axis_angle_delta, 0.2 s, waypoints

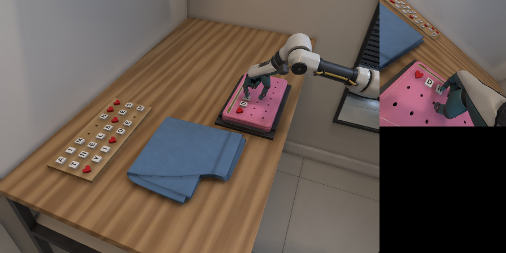R 505 -580 68, 2 0 -100, 96 -27 2, 19, tips 15 23 125, 15 71 127, 7 44 74, -10 40 66, -22 39 59. Base. Camera 591 366 710, 12 -75 -65, -99 -15 0

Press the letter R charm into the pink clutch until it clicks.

position: 1.8 -0.1 2.2; rotation: 0.05 1.00 0.05 0.7; thumb: 0.0 0.0 0.0; index: 0.0 0.0 -0.1; middle: 0.0 0.0 0.0; ring: 0.0 0.0 0.0; little: 0.0 0.0 -0.1
base: 0.1 0.0 0.0
